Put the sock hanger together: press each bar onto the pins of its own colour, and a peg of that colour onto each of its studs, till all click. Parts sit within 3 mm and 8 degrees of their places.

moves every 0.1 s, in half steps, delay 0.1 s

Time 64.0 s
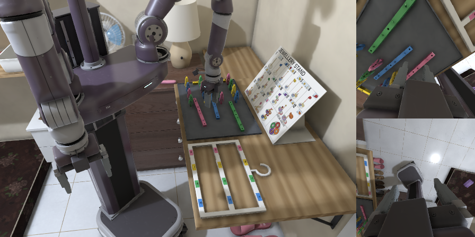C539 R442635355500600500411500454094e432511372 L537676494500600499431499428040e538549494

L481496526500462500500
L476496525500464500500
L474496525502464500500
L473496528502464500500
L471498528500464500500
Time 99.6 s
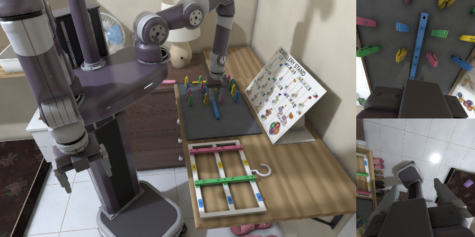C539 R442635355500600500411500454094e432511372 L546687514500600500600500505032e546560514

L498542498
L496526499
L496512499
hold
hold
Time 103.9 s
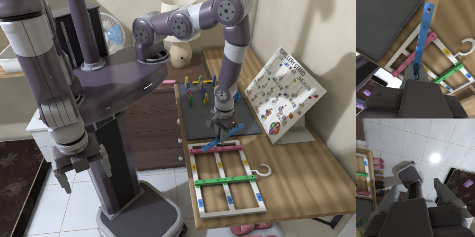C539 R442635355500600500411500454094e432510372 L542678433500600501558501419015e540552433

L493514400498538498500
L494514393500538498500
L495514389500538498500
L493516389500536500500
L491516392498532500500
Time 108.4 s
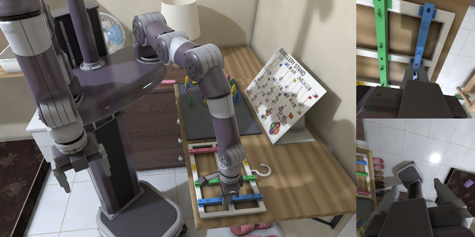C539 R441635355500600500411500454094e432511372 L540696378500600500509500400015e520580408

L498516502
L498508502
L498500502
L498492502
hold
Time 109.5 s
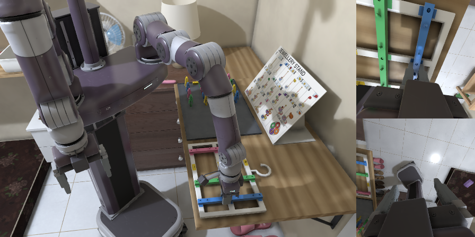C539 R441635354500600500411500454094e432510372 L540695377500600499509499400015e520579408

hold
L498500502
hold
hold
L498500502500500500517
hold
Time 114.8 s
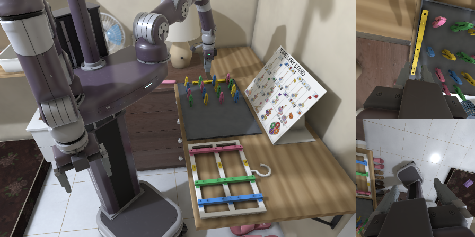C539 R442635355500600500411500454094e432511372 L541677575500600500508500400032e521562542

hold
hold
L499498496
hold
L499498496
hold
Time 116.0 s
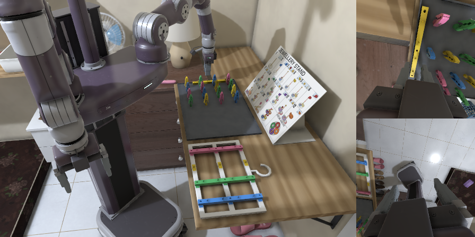C539 R442635355500600500411500454094e432511372 L541683575500600500508500400032e521567543

L498556498
L498540498
L498526498
L498512498
L500502498
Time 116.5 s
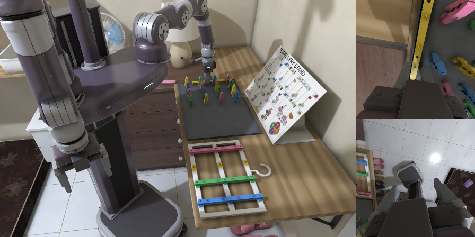C539 R442635355500600500411500454094e432511372 L540696574500600500508500400032e522580544

hold
hold
hold
L500498500500500500468
hold
L498498498
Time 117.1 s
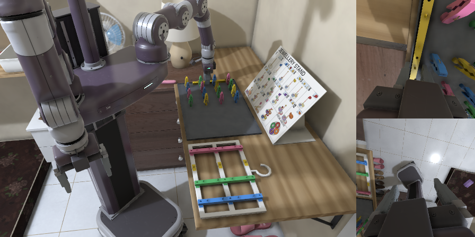C539 R442635355500600500411500454094e432511372 L541696575500600500508500400015e522580544

hold
hold
hold
L500488498
L500474498
L500448500
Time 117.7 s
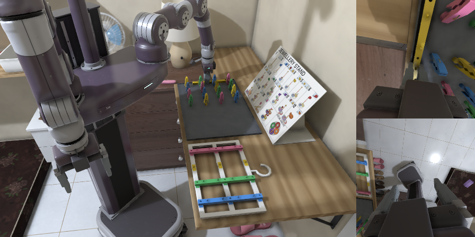C539 R442635355500600500411500454094e432511372 L540696574500600500508500400015e522579544

L500424498
L498404492
L498398478
L500418445
L499448411
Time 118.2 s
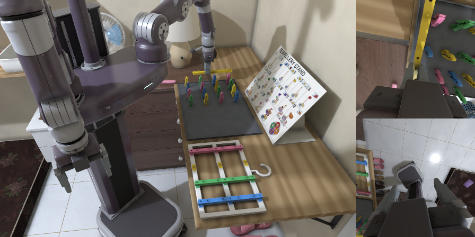C539 R441635355500600500411500454094e432511372 L540674572500600501508501400015e521555540

L497478391
L498492384
L498504382
L498508382
L498510382
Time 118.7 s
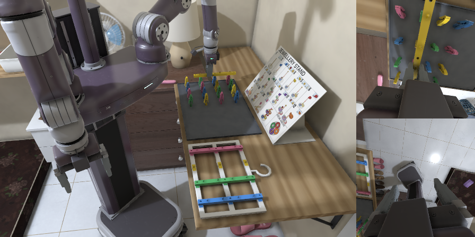C539 R442635355500600500411500454094e432511372 L540671544500600501508501400015e529546528

L496512385
L496512385
L496512385500500500500
L498512382
L498512382
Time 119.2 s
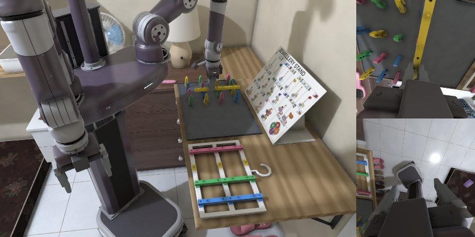C539 R442635355500600500411500454094e432511372 L540674514500600501508501400015e542547511

L496512385498500498500
L496512385
L496512385
L494512385
L496514385
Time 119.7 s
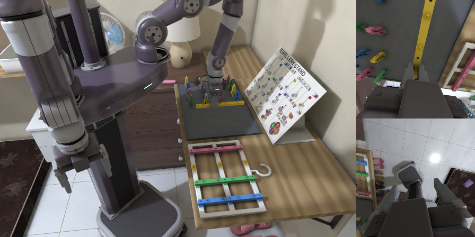C539 R442635355500600500411500454094e432511372 L540677485500600501508501400015e552552482

L496512385
L494512385
L494512387
L496512387
L498512384
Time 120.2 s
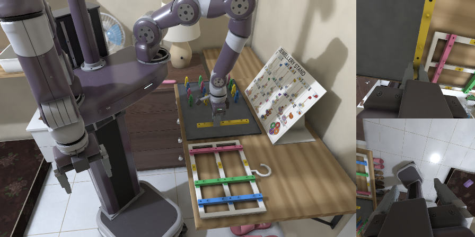C539 R442635355500600500411500454094e432510372 L540680459500600501508501400015e550554454

L496514385
L497516389
L499518390
L498520396
L499522423
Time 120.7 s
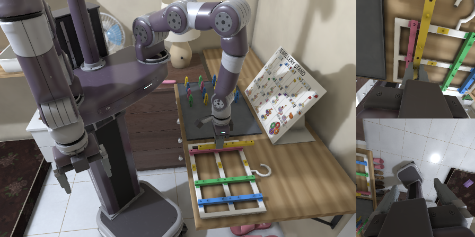C539 R442635354500600500411500454094e432510372 L539685427500600501508501400015e536559426

L498520449
L501512475
L500504492
hold
hold
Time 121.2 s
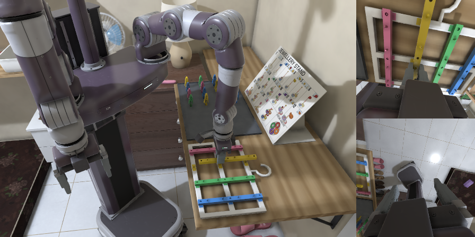C539 R441635355500600500411500454094e432510372 L539689417500600500508500400015e534562422

hold
hold
hold
hold
hold
L499498504
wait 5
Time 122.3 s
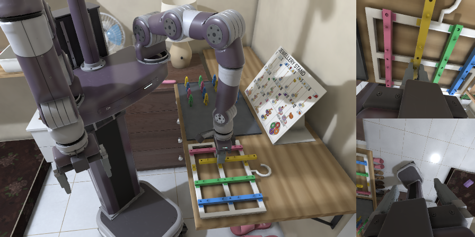C539 R442635354500600500411500454094e432510372 L539689418500600500508500400015e534562422

hold
L500508502
L501518504498500500500
L499520504
L498518502
L498516500
L498516502
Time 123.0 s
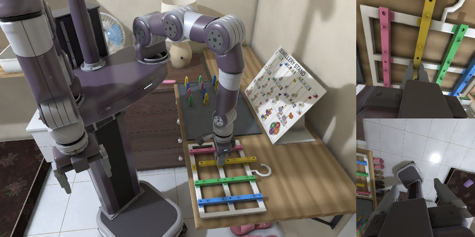C539 R442635354500600500411500454094e432510372 L540692418500600500508500400015e534566422

L498518502
hold
hold
L498504502
L498492502
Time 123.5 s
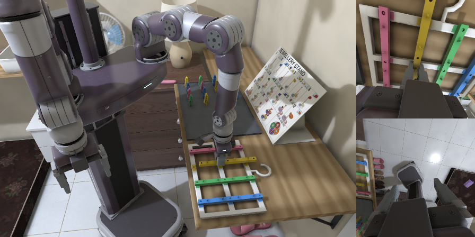C539 R441635355500600500411500454094e432511372 L540693418500600500508500400015e535566422

L498484502
L498478502
L496480503
L498486500
hold
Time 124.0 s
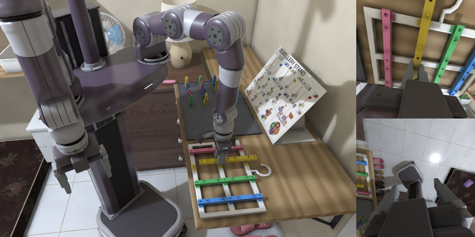C539 R441635355500600500411500454094e432510372 L540689418500600500508500400015e534563422

hold
hold
L498498502
hold
hold
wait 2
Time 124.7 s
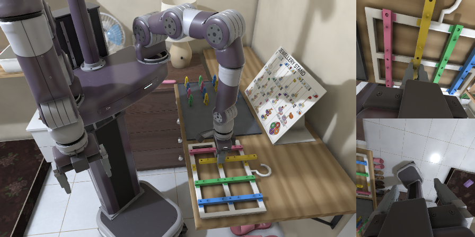C539 R441635355500600500411500454094e432510372 L540689418500600500508500400015e534562422

L500508502
L500516502
L498520502
L498518502
L498516502
L500514500500498498500
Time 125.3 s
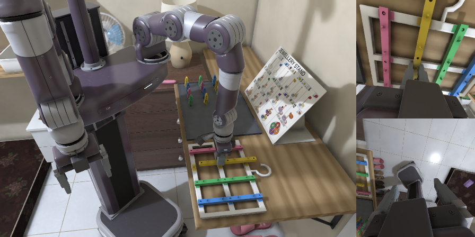C539 R442635354500600500411500454094e432510372 L540693418500600500508500400015e534566422

L500516500
L500516500500500500500
hold
hold
L500502502
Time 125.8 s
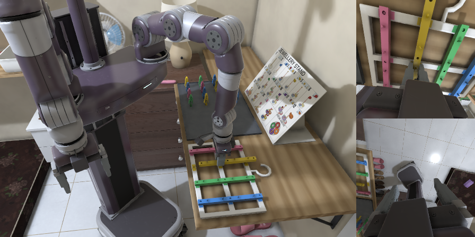C539 R441635355500600500411500454094e432511372 L540693418500600500509500400015e534566422

L500490502
L500482500
L498478500
L496482503
L496486503
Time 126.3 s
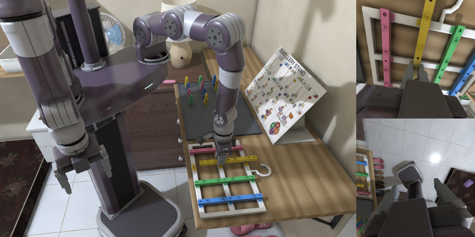C539 R442635354500600500411500454094e432510372 L540690418500600500509500400015e534563422

L500492502
hold
hold
hold
hold
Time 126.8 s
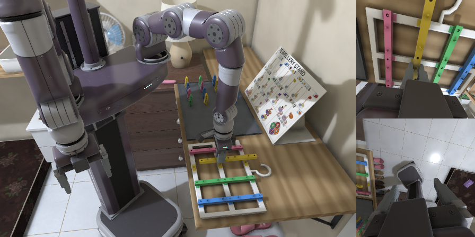C539 R442635354500600500411500454094e432510372 L540688418500600500509500400015e534562423

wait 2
L500508500
L502518500
L502522502
L498520502
L498516502
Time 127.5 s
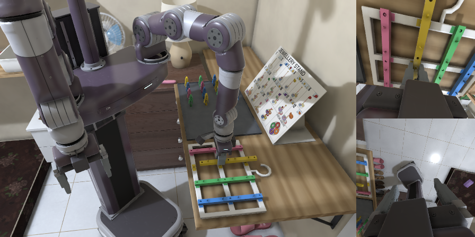C539 R442635354500600500411500454094e432510372 L540692418500600500509500400015e534566422

L498516502
hold
hold
hold
L498504502
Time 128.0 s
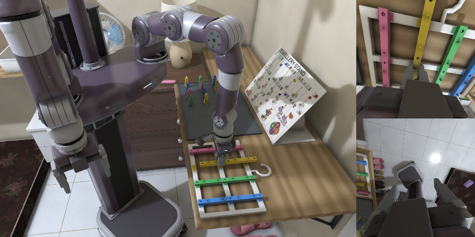C539 R441635355500600500411500454094e432511372 L540693418501600500509500400015e535566422

L498490502
L498482502
L496478503
L496482503
L498488502
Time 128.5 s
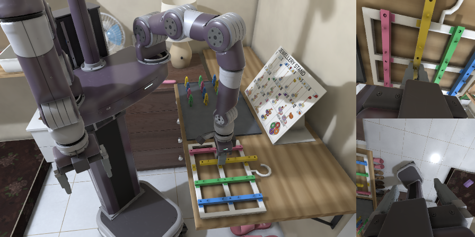C539 R442635354500600500411500454094e432510372 L540690418500600500509500400015e534563422

hold
L500496500
hold
hold
hold
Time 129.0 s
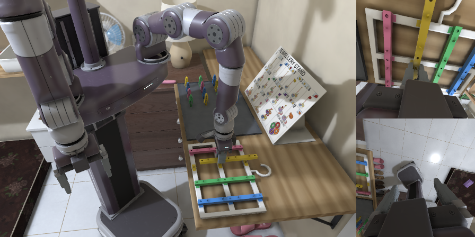C539 R441635355500600500411500454094e432510372 L540688418500600500509500400015e534562423

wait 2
L482500501
L465500501
L459498500
L465498499
L479498498
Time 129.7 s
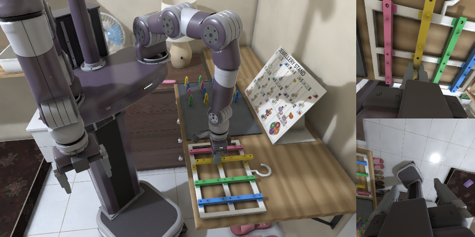C539 R442635354500600500411500454094e432510372 L535689417501600500509500400015e531562420

hold
hold
hold
hold
hold
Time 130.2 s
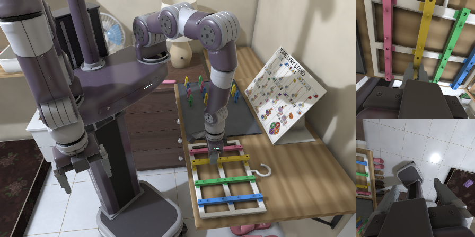C539 R442635354500600500411500454094e432510372 L532689417500600500509500400015e529562419

hold
L498508502
L499518504500500498500
L501522504
L500520502
L500518500
